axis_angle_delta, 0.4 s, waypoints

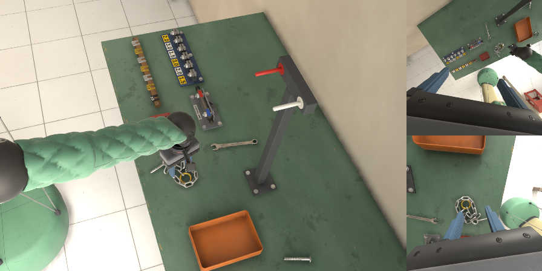R 803 179 146, 4 -4 -100, -53 -85 1, 48. L 720 520 701, 0 0 -100, 0 -100 0, 110. Camera 1032 -404 1296, -15 53 -84, 93 37 6

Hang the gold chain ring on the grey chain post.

right position: 1.3 2.8 -5.7; rotation: 0.47 0.45 -0.76 4.2
left position: 0.0 0.0 0.0; rotation: 0.46 -0.89 0.02 0.1
